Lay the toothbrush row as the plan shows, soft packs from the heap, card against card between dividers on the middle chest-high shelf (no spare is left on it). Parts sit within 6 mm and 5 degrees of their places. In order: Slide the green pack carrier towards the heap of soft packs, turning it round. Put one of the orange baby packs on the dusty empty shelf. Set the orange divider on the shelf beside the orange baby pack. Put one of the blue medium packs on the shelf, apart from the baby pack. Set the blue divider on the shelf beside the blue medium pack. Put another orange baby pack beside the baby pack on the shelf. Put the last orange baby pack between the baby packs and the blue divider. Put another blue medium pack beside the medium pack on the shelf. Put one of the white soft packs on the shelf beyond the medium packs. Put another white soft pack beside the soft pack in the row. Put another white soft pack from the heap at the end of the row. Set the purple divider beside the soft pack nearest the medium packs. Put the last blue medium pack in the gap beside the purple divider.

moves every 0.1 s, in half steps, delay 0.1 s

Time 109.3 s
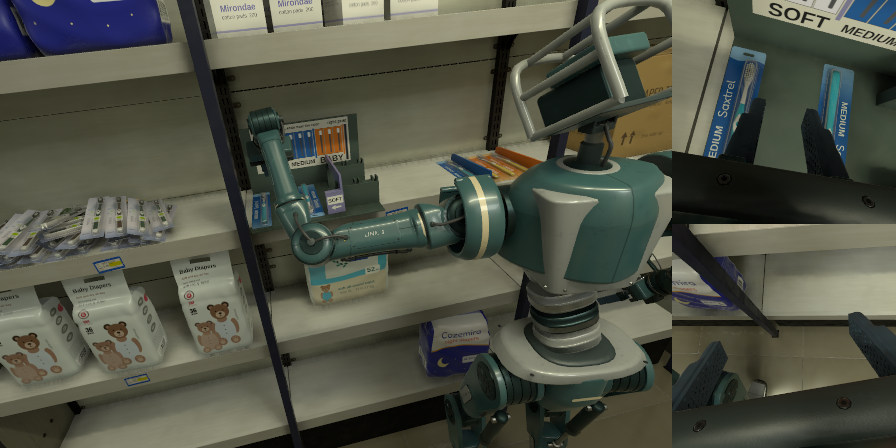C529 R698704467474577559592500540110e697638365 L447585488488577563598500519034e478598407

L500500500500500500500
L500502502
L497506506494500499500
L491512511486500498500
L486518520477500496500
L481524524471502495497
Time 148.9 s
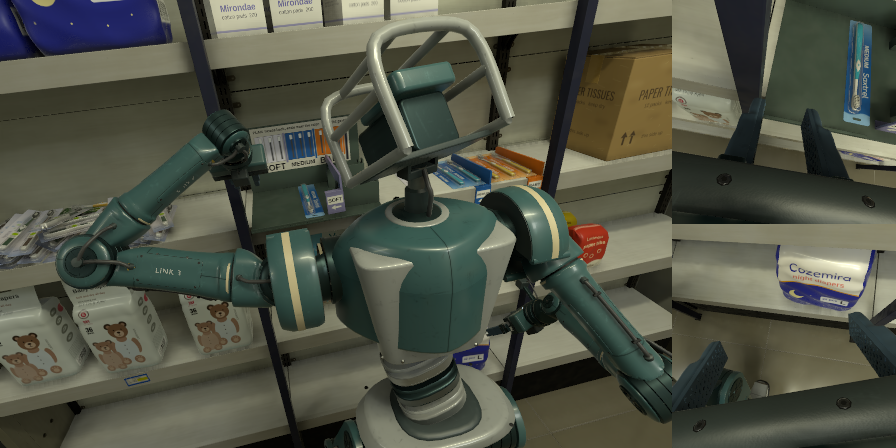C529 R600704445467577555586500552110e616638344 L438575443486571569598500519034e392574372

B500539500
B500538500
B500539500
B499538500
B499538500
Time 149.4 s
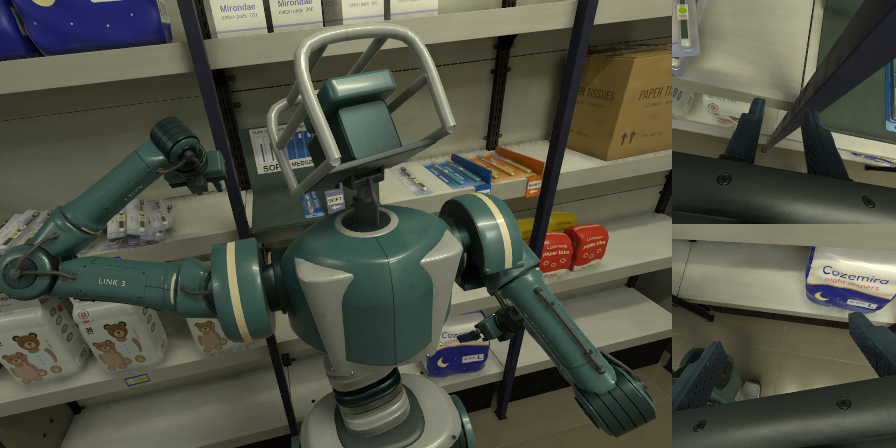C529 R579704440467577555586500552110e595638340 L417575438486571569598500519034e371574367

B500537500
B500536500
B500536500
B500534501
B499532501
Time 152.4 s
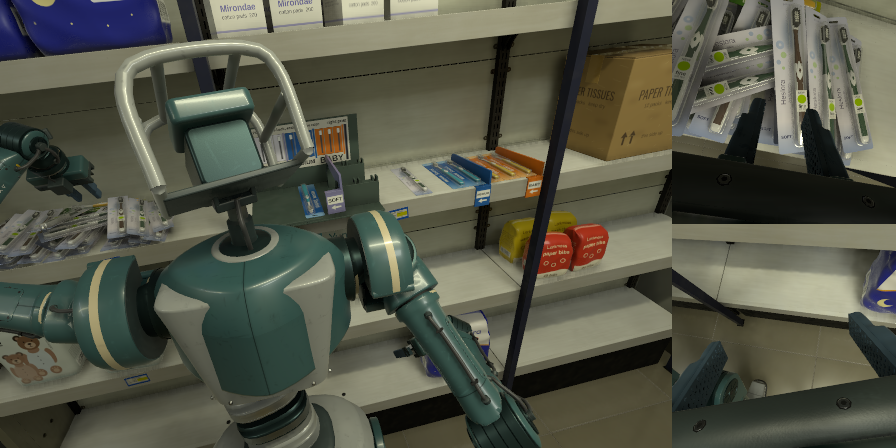C529 R535704431467577555586500552110e548638330 L336578453488580558598499522034e324578362

L412506560492498499500e510470539
L410502558492498499500e512476555
L412506558492498499500e517472561
L418506555492498499500e523472562
L435502546
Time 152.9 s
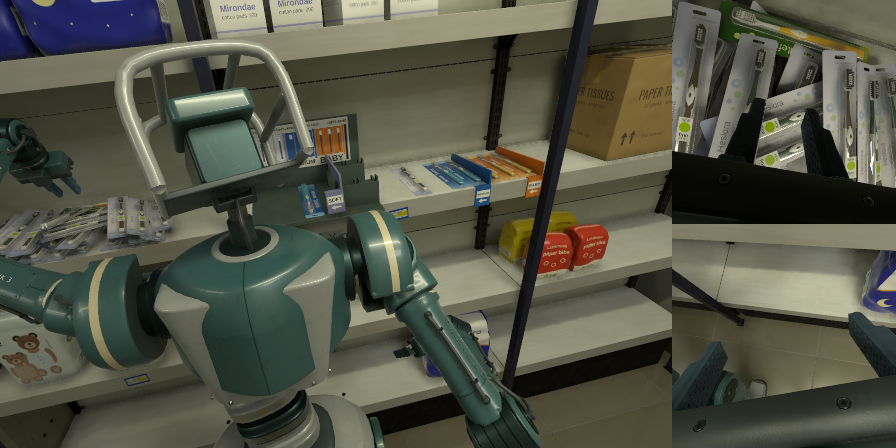C529 R534704431467577555586500552110e548638330 L311580469489585551597499523034e327571374

L457502531496500500500
L478500517
hold
hold
hold
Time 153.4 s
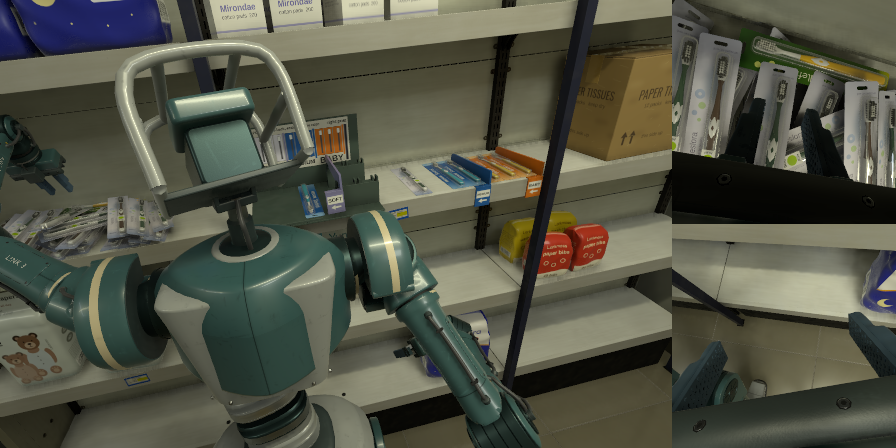C529 R535704431467577555586500552110e548638330 L303580474489587548597500523034e331567385

hold
hold
hold
L500498502
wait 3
L500524500502498498497
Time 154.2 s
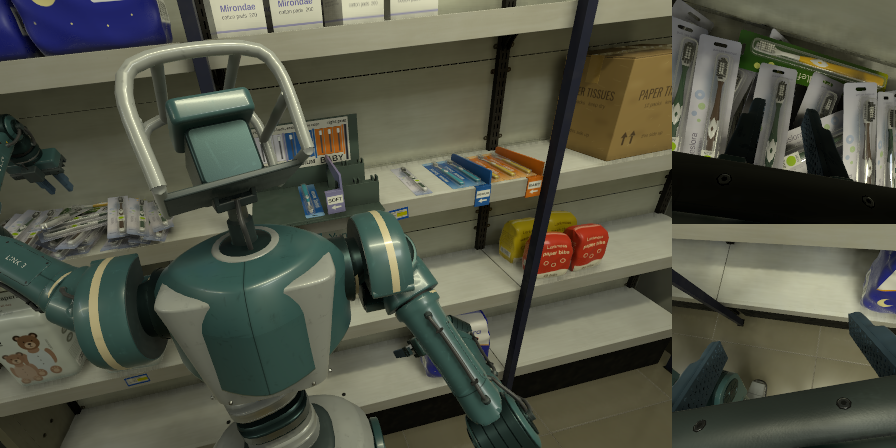C529 R535704431467577555586500552110e548638330 L303580475489587549597500523034e331567385

L500548500
L498560498502498500500
L500558498502498500500
L500546498
L500532500
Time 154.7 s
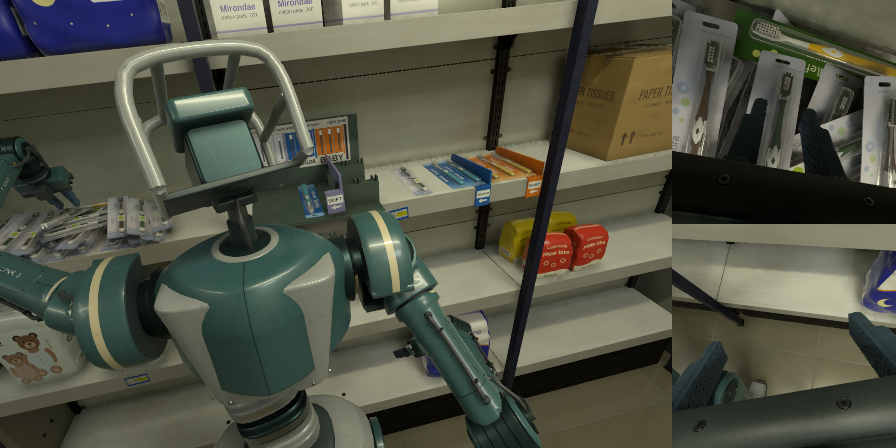C529 R534704431467577555586500552110e548638330 L303593474488586550597499525031e328573380

L500516500
L500506500500500500497
L500500500500500500497
hold
L500498500500500500497
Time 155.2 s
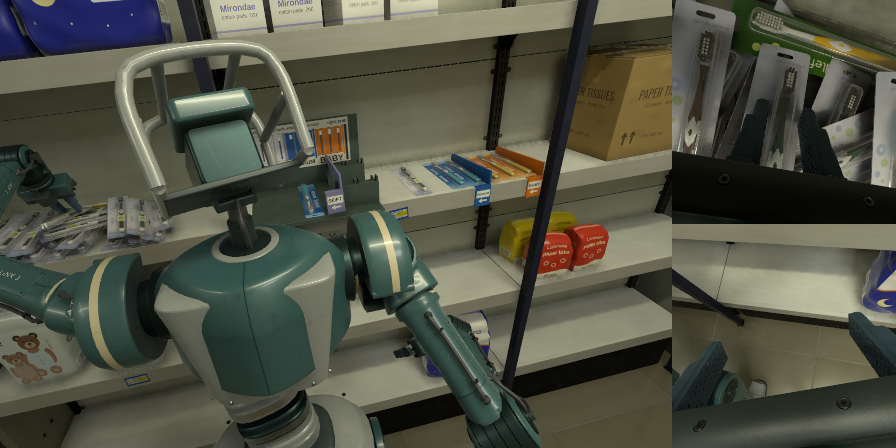C529 R535704431467577555586500552110e548638330 L303596474488586550597499525028e327575379

hold
L500500500500500500497
hold
L500500500500500500497
hold
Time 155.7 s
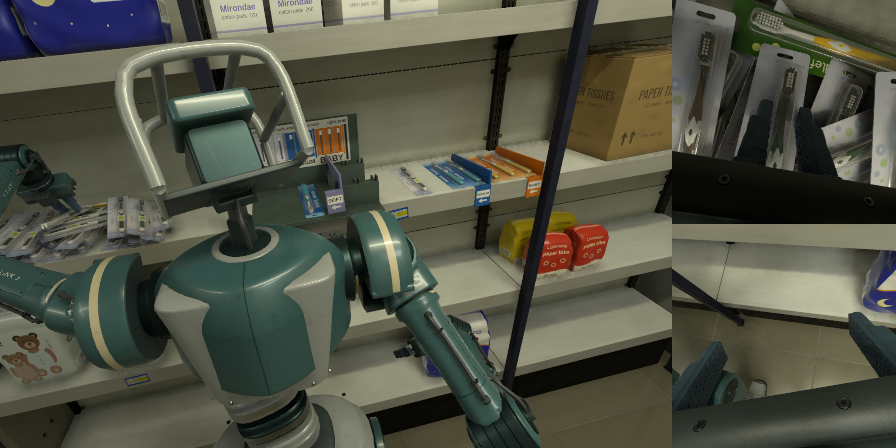C529 R535704431467577555586500552110e548638330 L303596474488586550597499525019e327575379

L500500500500500500497
hold
hold
L500500500500500500497
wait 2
L500476504
L502454504500502500500
L520448480502508500500
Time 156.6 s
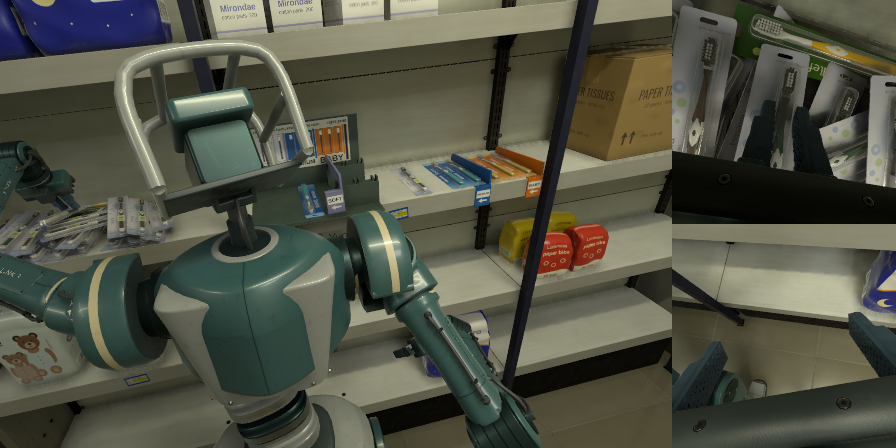C529 R534703431467577555586500552110e548638330 L303592475489586550597498525017e327574380

L537450452506514499500
L549464430508518501500
L558476421510520501500
L563482416510520499500
L565482414508522499500
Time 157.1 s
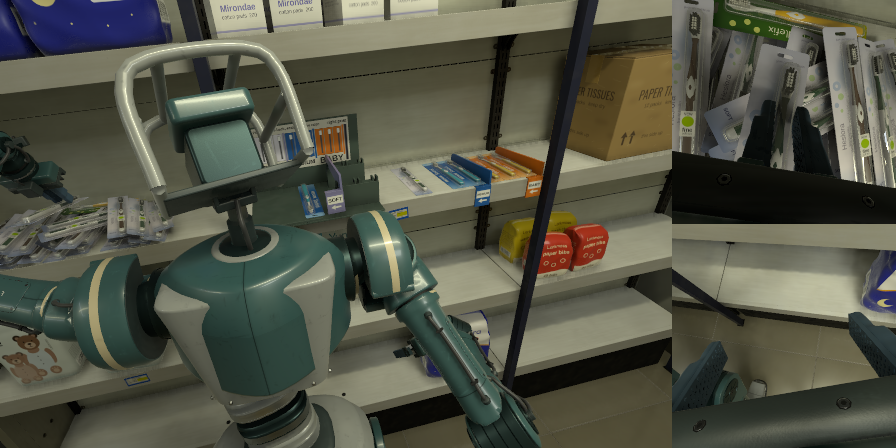C529 R535704431467577555586500552110e548638330 L315582459496582557599498510017e324577367

L565482414508522499500
L563482414508522499500
L563482414508522499500
L565482412508522499500
L565482412508522499500
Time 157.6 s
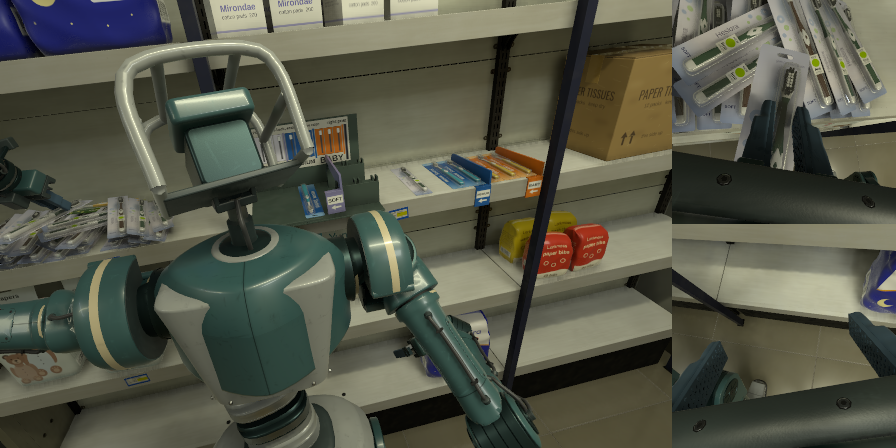C529 R535704431467577555586500552110e548638330 L333577436508577563599498490017e323587350

L565482414508522499500
Re500500500 L563482416508522499500e505534475
L558484423508522499500
L547488438506518499500
L533492456502512500500
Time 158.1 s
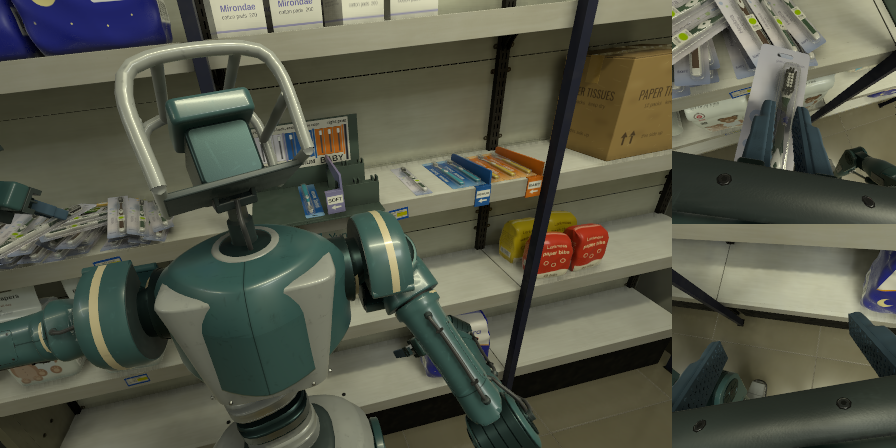C529 R535704431467577555586500552110e548638330 L349572413520571567596500471017e325597341

L517496476
hold
hold
hold
B500499500
B500497500
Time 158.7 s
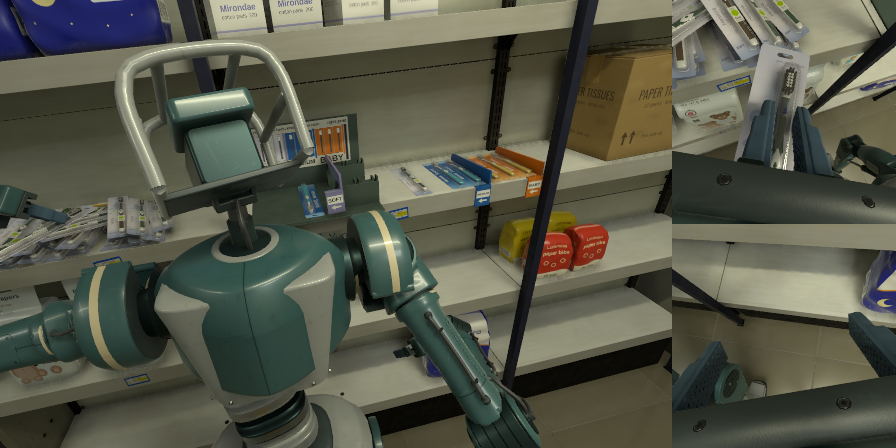C529 R535704431467577555586500552110e548638330 L352571409523571567595500467017e325598340

B500493500
L502498500 B500489500
B500486500
B500483500
B500479500
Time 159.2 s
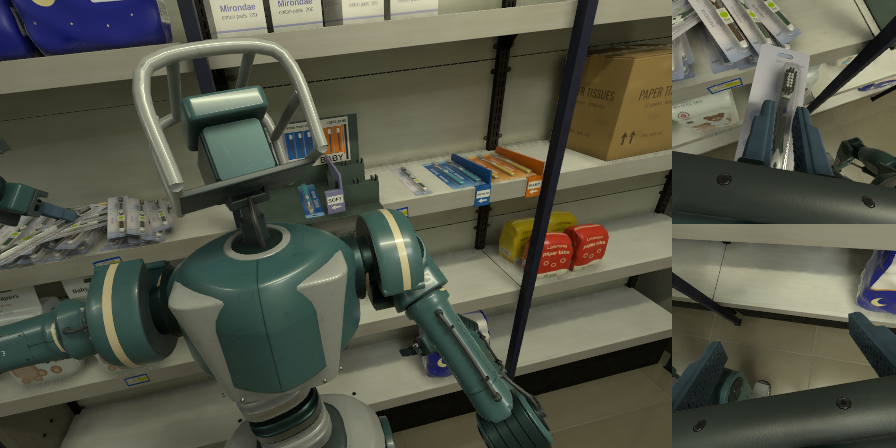C529 R540704432467577555586500552110e552638331 L358571410523571567595500467017e330598341

B500476500
B500474500
B500472500
B500469500
B500467500
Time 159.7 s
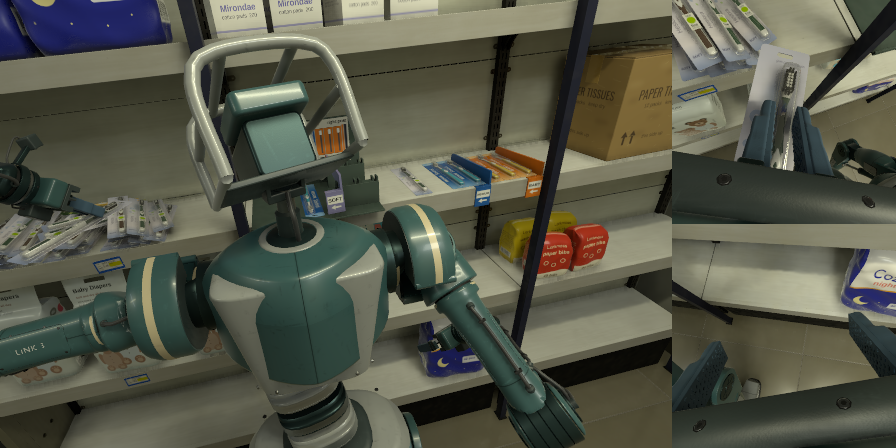C529 R555703435467577555586500552110e569638334 L373571413523571567595500467017e346598344

B500465500
B500464499
B500464499
B500462500
B501462500
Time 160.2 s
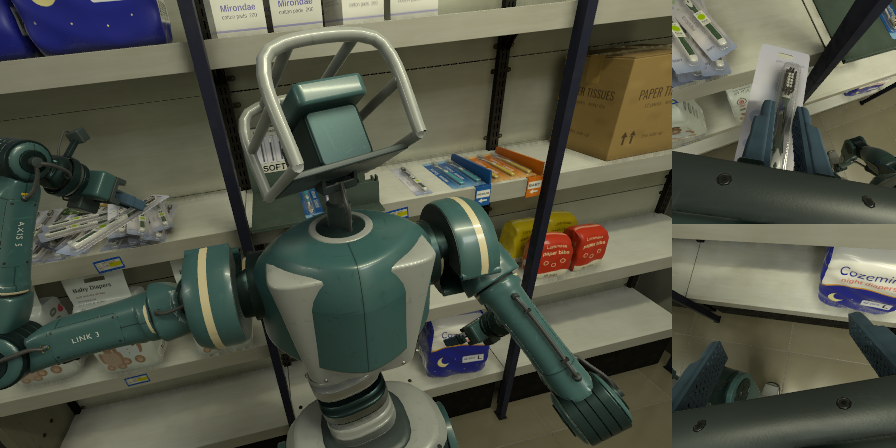C529 R573704439467577555586500552110e585638337 L391571417523571567594500467017e362598347

B501462500
L500500502 B500462500
B500462500
B500464500
B500466500
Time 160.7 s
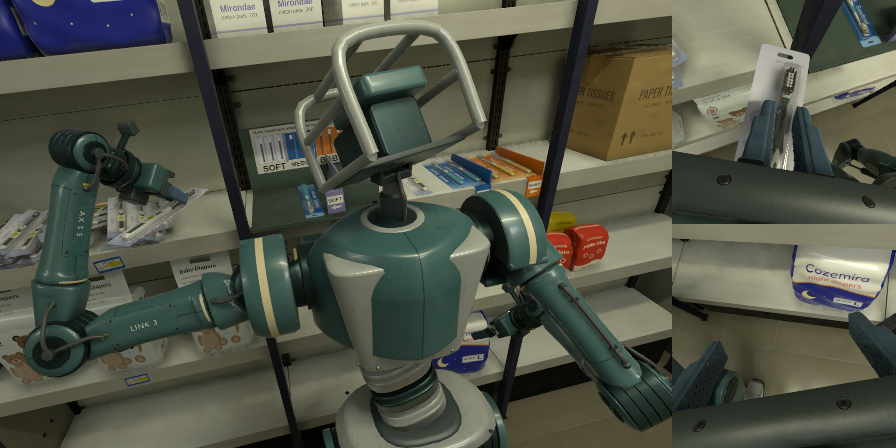C529 R594704443467577555586500552110e605638341 L412571421523571567594500467017e382598351

B500467500
B500468500
B500470500
B500473500
B500476500
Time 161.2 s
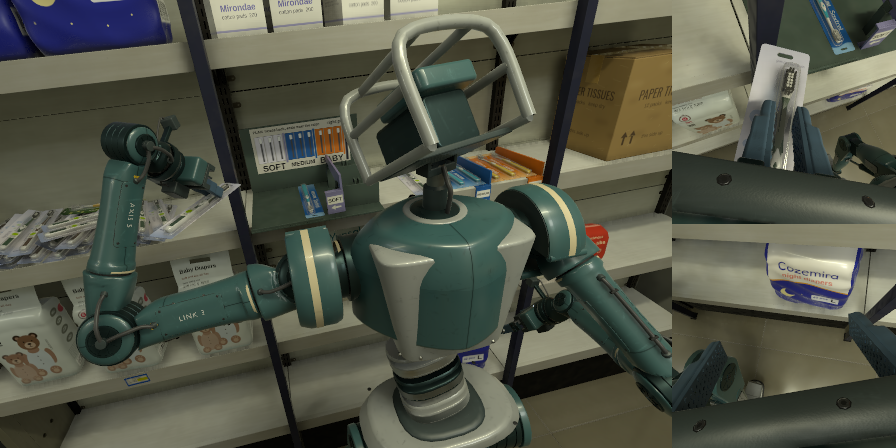C529 R611704446467577555586500552110e623638345 L429571424523571567594500467017e400598355

B500478500
B500482500
B500485500
B500488500
B500492500
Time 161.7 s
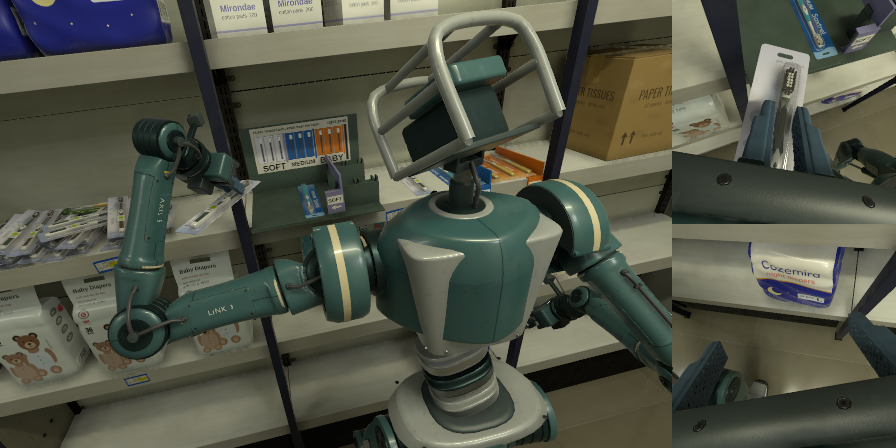C529 R621704448467577555586500552110e634638347 L439571426523571567594500467017e411598357

B500496500
hold
hold
hold
hold
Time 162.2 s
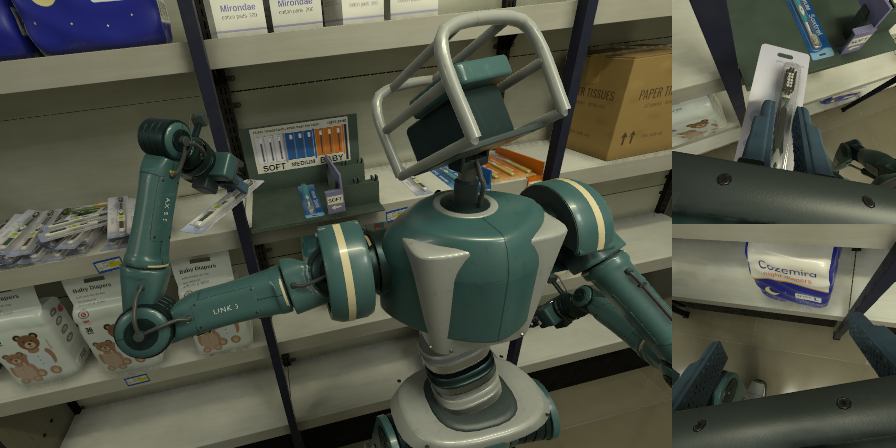C529 R623704449467577555586500552110e636638347 L441571427523571567594500467017e413598357

L520502516500496500500
L540502536500494500500
L558504554498490500500
L572506564498488500500
L578506570500488500500
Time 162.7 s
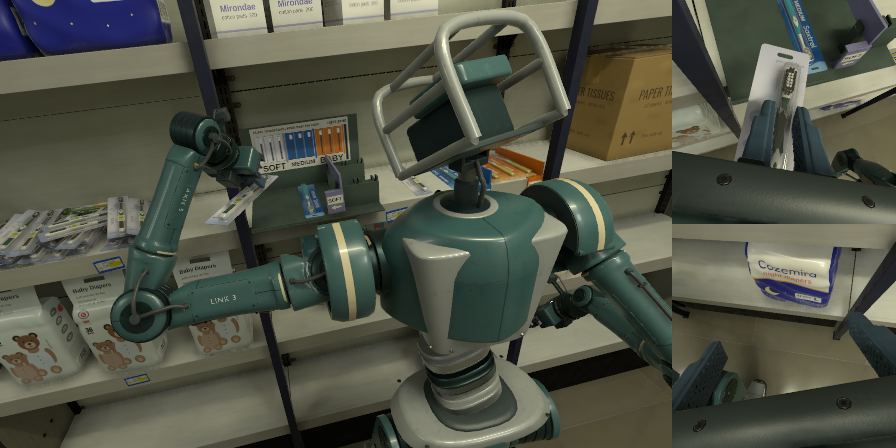C529 R623704449467577555586500552110e636638347 L450572435519572567596500473017e412593361

L580506572500488500500
L578504572500486500500
L578504570500486498500e515422577
L580506570500486498500e523420578
L580506572500486500500e532420585
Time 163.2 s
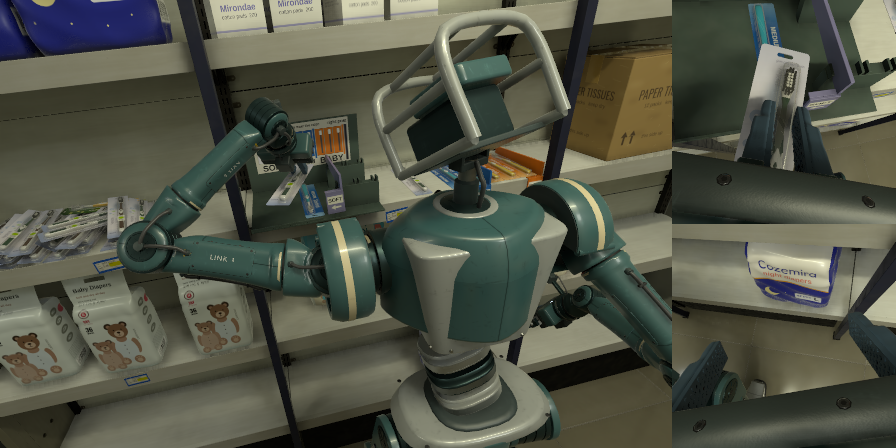C529 R623704449467577555586500551110e636638347 L474574457509572568599500487017e414570383

L578504572500488500500e542428590
L580504572500488500500e552432591
L578504572500486500500e562438588
L578504570500486498500e570444585
L578504572500486498500e578452582
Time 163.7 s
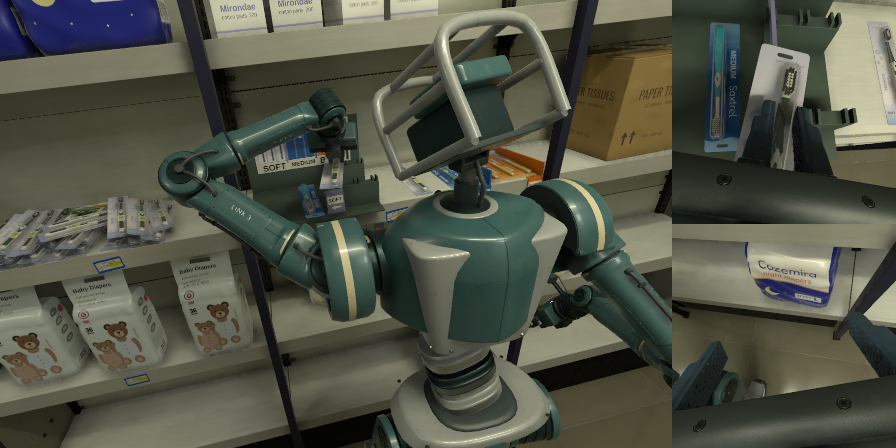C529 R623704449467577555586500551110e636638347 L494575475501573568600500498017e426555403

L578504572500488500500e583460577
L580504572500488500500e591468572
L578506570500486500500
L574510572500486500500
L573512574500488500500
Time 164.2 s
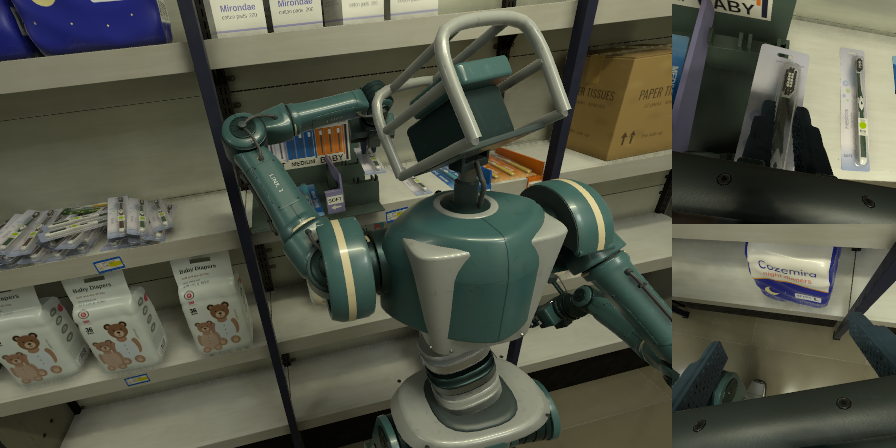C529 R623704449467577555586500551110e636638347 L516577494493574567599500511017e449544424

L567524575500490500500
L559536576500492500500
L545550576500494500500
L531564575
L519568566
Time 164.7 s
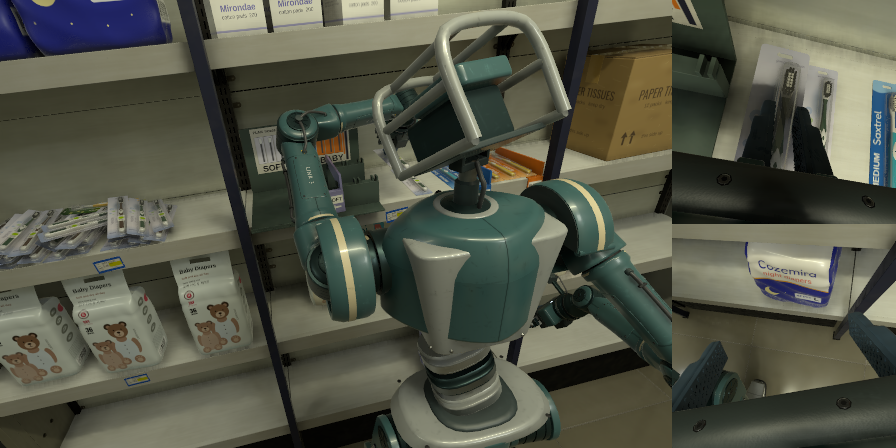C529 R623704449467577555586500551110e636638347 L532588514487574565598501519017e473548439

L512566553
L505556530
L499544512
L498524502
L498508500
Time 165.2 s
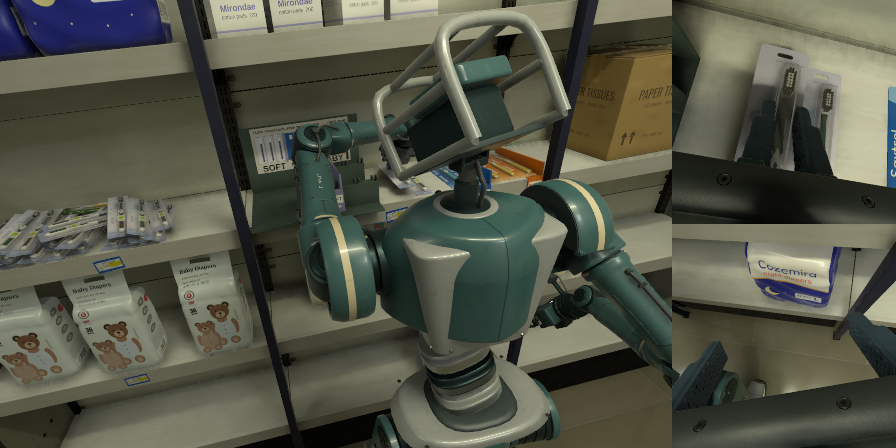C529 R623704449467577555586500552110e636638347 L535603524487574566598501519017e479558446

hold
hold
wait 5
L498502498
L498506496
L498508496500498498500
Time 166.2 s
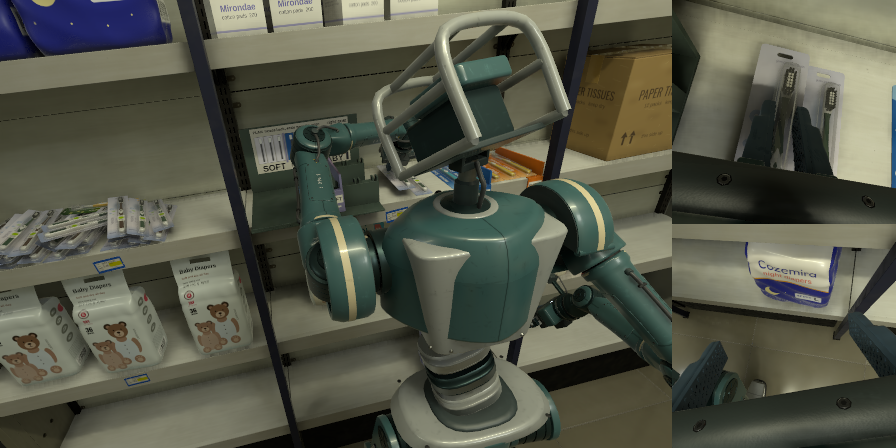C529 R623704449467577555586500552110e636638347 L534604524487574566598500519017e479558446

L498510496e498496498
L498510496
L498508496
L498510496
L498510498500498500500
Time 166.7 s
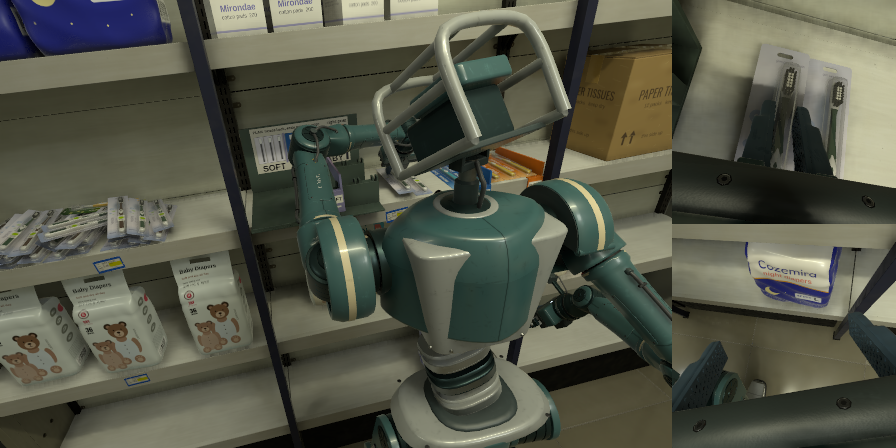C529 R623704449467577555586500552110e636638347 L534606522487574566598500519017e478558446

L498508500
L498508502
L498508502
L498506504
L500506504
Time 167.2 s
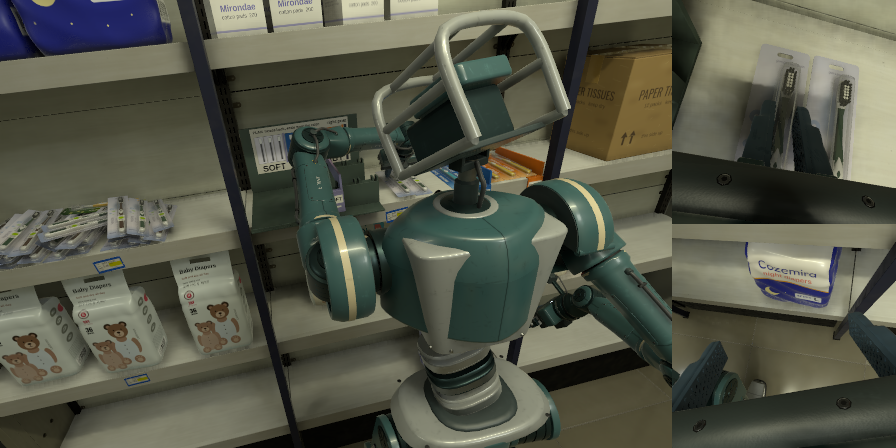C529 R623704449467577555586500552110e636638347 L533609523487574566598500520017e477559446

L500506504
L498506504
L498508504
L500500500
hold
hold
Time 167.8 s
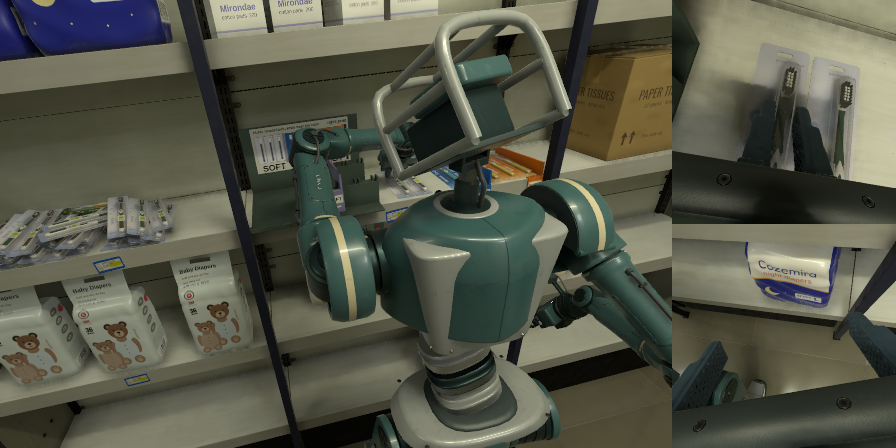C529 R623704449467577555586500552110e636638347 L533609523487574566598500520017e478559447

hold
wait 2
L502500500
L504500502
hold
L502500500502500500509
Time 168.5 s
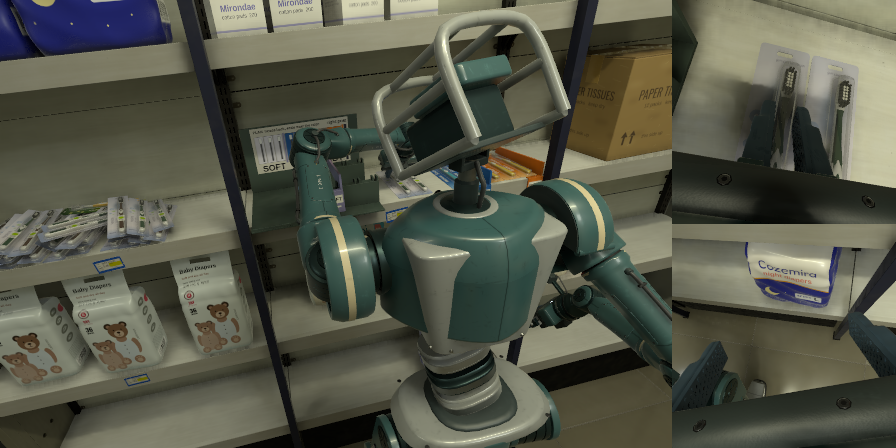C529 R623704449467577555586500552110e636638347 L534609524487574566598500520017e478559447

hold
hold
hold
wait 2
L498476498
L493450493498500500508
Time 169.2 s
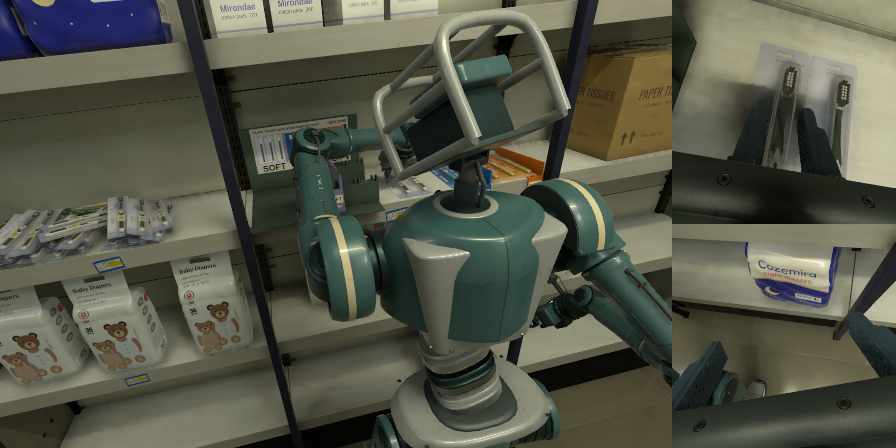C529 R623704449467577555586500552110e636638347 L534609523487574566598499520026e478559447

L481428478500502500500
L469424461500504500500
L458426446500506500500
L449436437498506500500
L442450430498506500500
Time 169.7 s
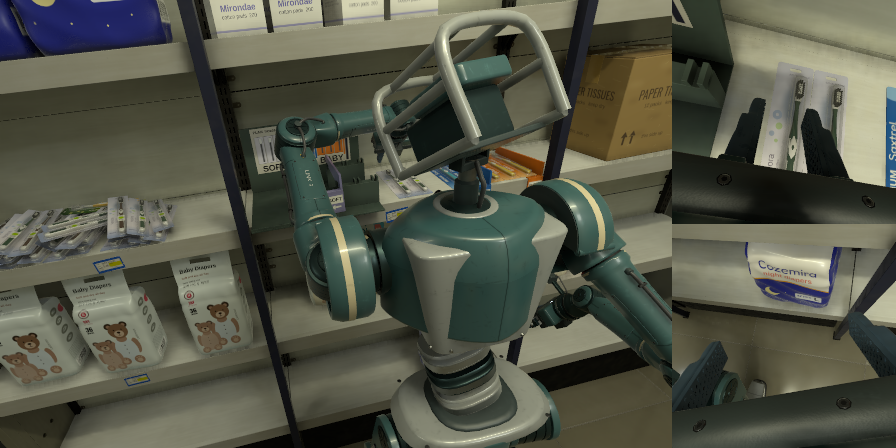C529 R623704449467577555586500552110e636638347 L528591516489574567598499518034e469551440

L439464424500506500500
L437472421500508500500
L435476421498508500500e420492434
L435480421498506500500
L435482421498506500500
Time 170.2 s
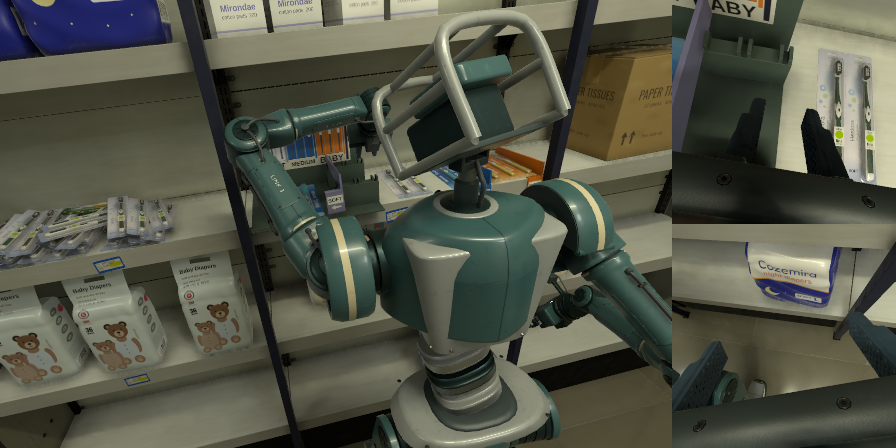C529 R623704449467577555586500552110e636638347 L511581495493574567599499511034e447546424

L433484419498508500500
L433486421498506502500
L429488423498504502500
L425492426
L418494431500496500500e444544416
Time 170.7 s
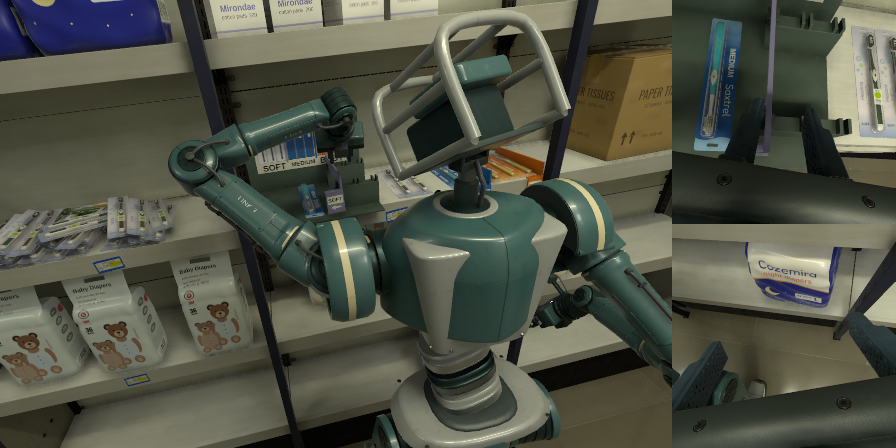C529 R623704449467577555586500552110e636638347 L492576473497574567600500505034e428552405

L414496435502492500500e452548417
L411498440502490502500e457558420
L407500442502488502500
L409500446502486500500
L416500449502486500500
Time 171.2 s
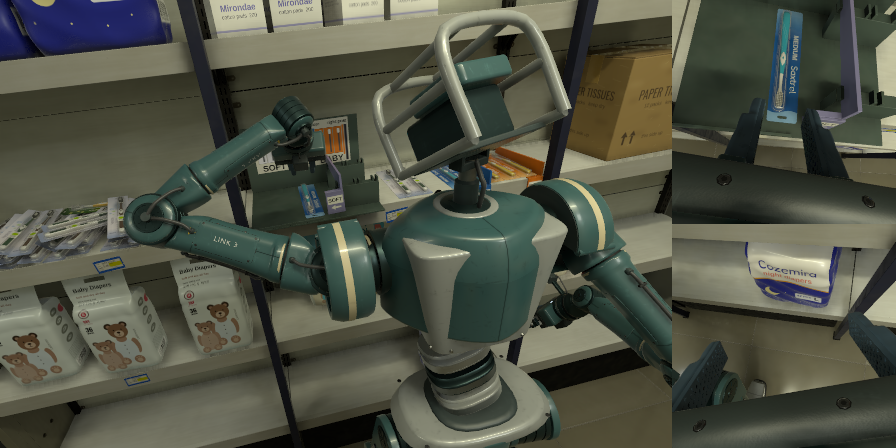C529 R623704449467577555586500552110e636638347 L469575455492572569599500511034e415567382

L433502461502490502500
L455500473500494502500
L476500487500496500500
hold
hold
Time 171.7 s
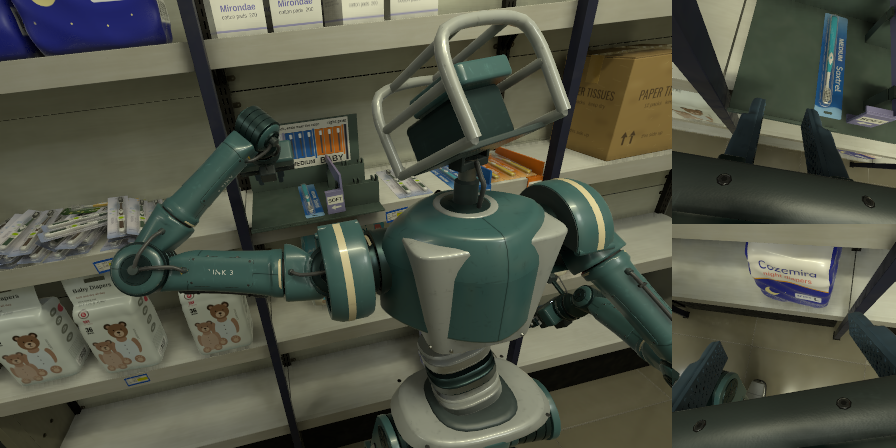C529 R623703449467577555586500552110e636638347 L453575446487571569598500519034e412580371

hold
hold
L498500500
B500504500
L500500500 B500510500
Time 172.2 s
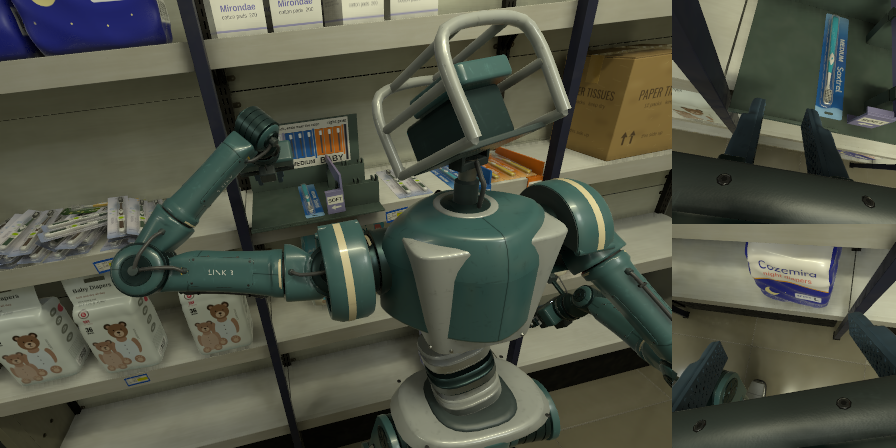C529 R623704449467577555586500552110e636638347 L453575446487571569598500519034e412580371

B500517500
B501523500
B501528500
B500532501
B500533501
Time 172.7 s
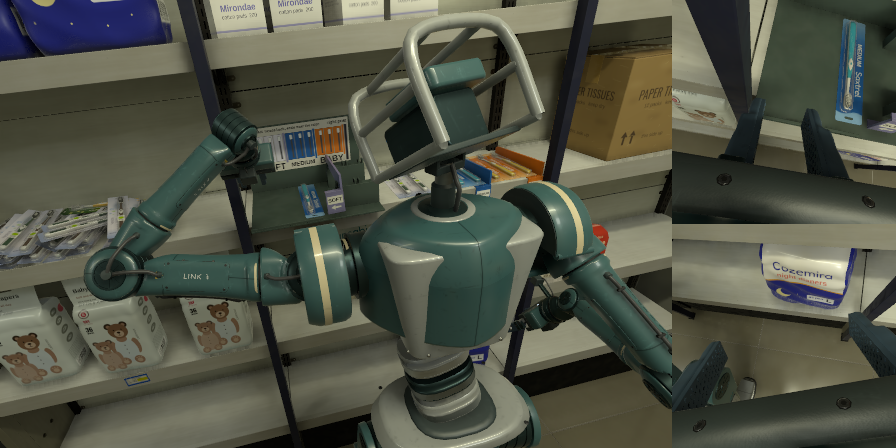C529 R611704447467577555586500552110e626638346 L442575444487571569598500519034e402580370

B501533500
B501530500
B500526500
B500522500
B500515500
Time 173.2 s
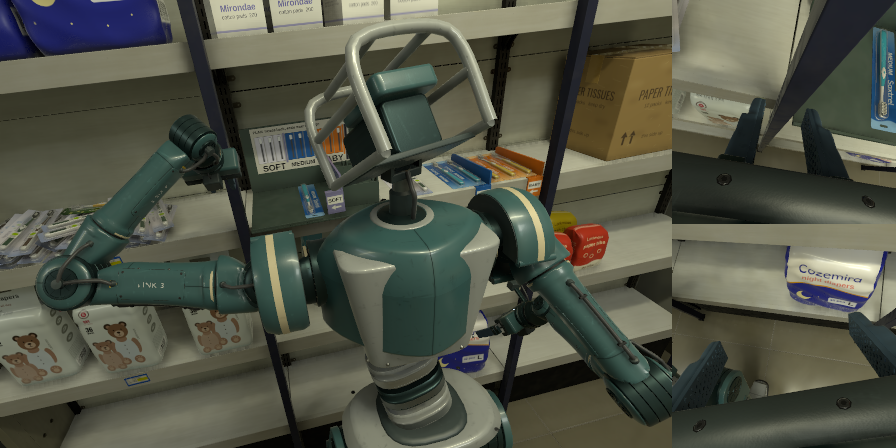C529 R595703444467577555586500552110e610638343 L425575441487571569598500519034e385580366

B500508501
hold
hold
hold
hold
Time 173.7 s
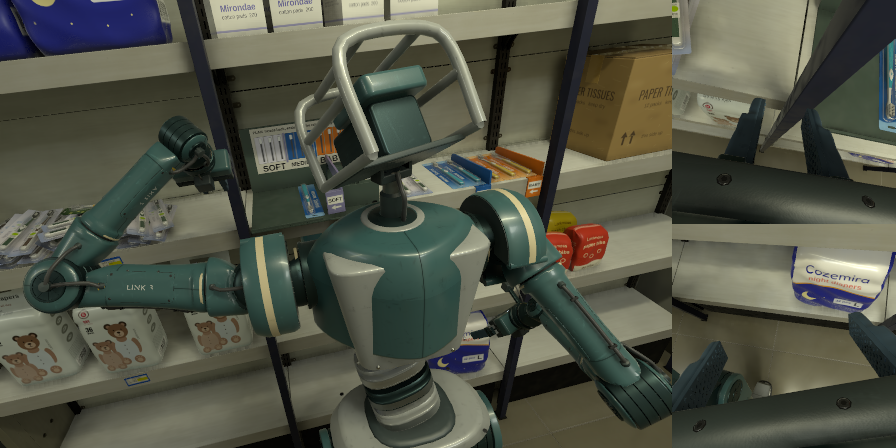C529 R592704443467577555586500552110e605638342 L422575440487571569598500520034e381580365

hold
L475500495
L447500490
L418500489
L401502497500498502500
L397504516498494502500
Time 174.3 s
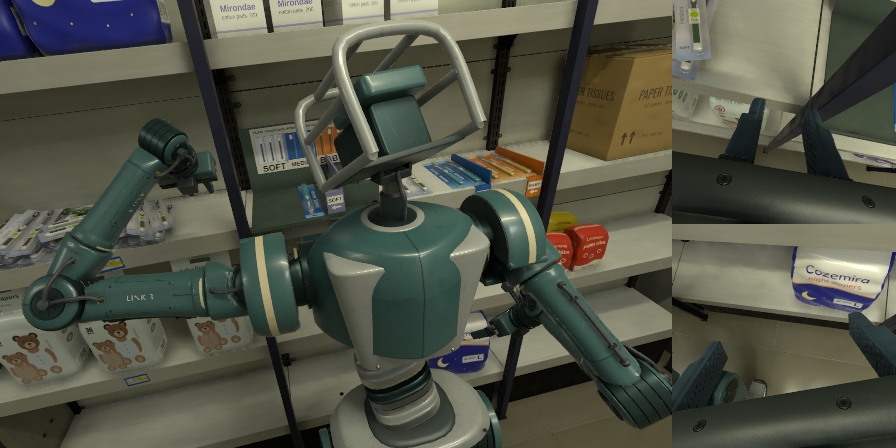C529 R592704443467577555586500552110e606638342 L411575438487571569598499519034e381587360

L397504534498490502500
L401506547496488504500
L403508553496488504500
L406506559498488504500
L408506563498486502500
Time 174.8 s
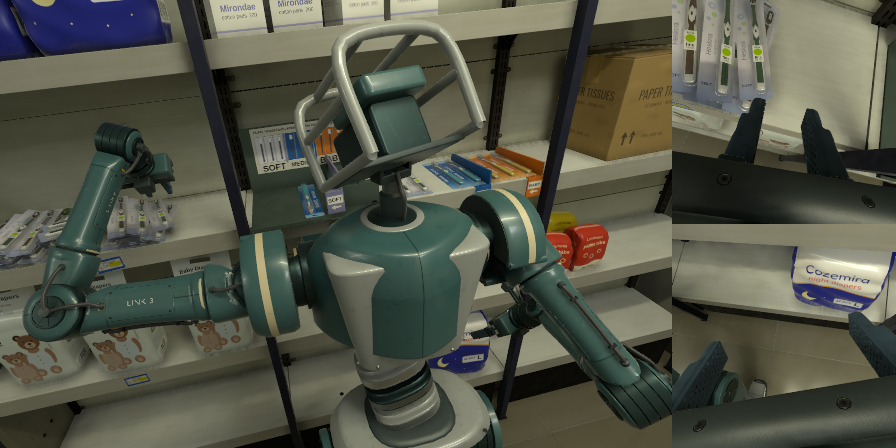C529 R592704443467577555586500552110e606638342 L383576447480573566596502527034e381589359

L409506565496486502500
L408506563496486504500
L408506563496486504500e503466544
L411506564498486504500e506460550
L410504562498486504500
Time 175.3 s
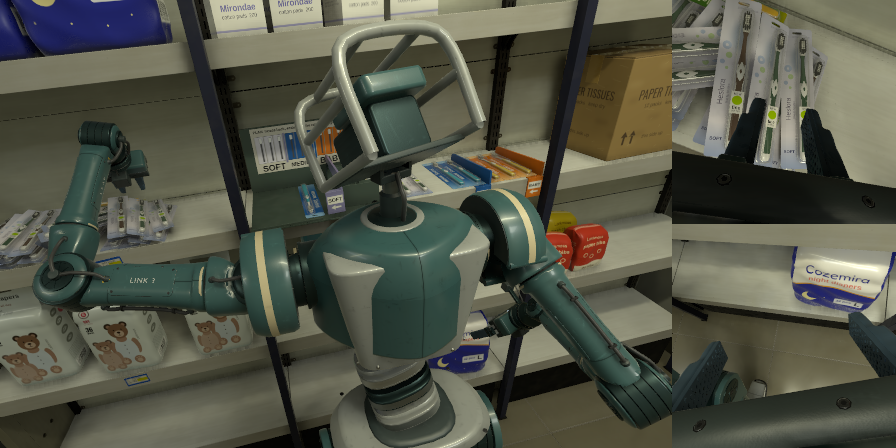C529 R592704443467577555586500552110e606638342 L358579464470574560592506539034e380582370

L418506559496486504500
L435504548498490504500
L456500535500494504500
L478498519500496502500
L495498509
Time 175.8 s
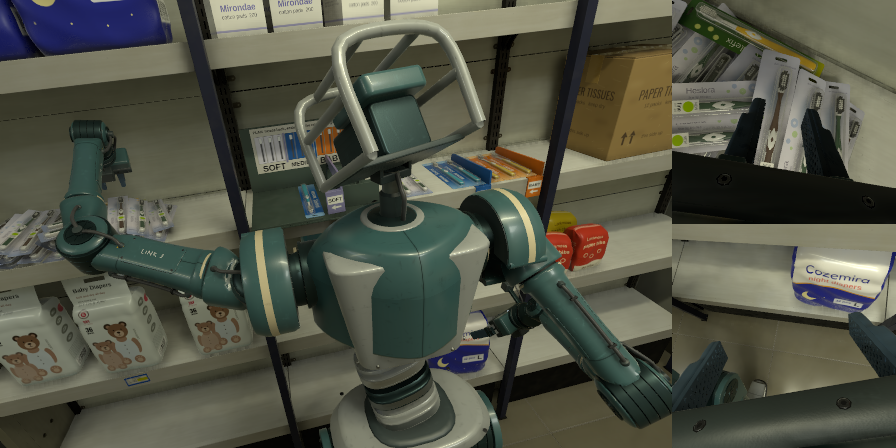C529 R592704443467577555586500552110e605638342 L338580477462575555587509548034e383574385

hold
hold
hold
hold
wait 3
L511502505496500504500
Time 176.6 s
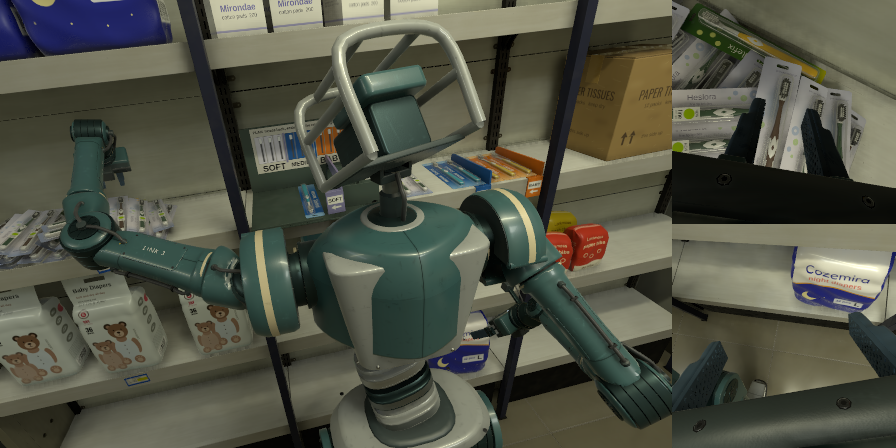C529 R592704443467577555586500552110e605638342 L337580478462575554587510548034e384573386

L521506510491500511500
L532510515484500516500
L538512518480502518500
L542514519478502523500
L544514519477500525500
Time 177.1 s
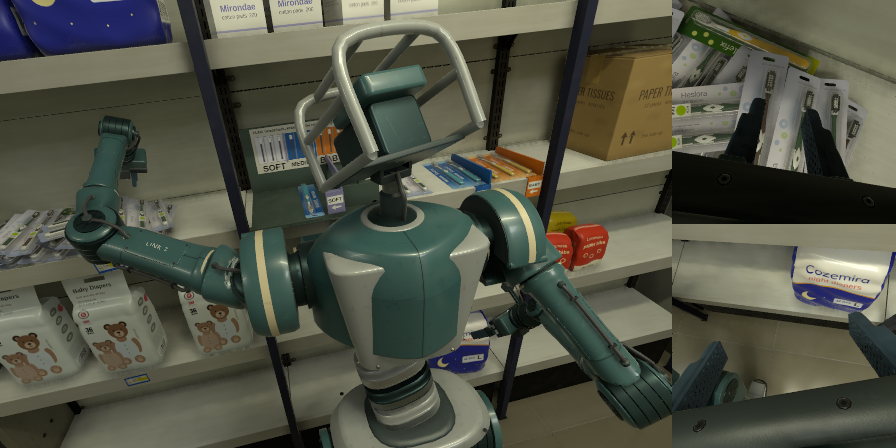C529 R592704443467577555586500552110e605638342 L344582482452575545585527545034e385572389

L540512518478500521500
L536512516480502518500
L527508511483502514500
L519504508489500509500
L509502505
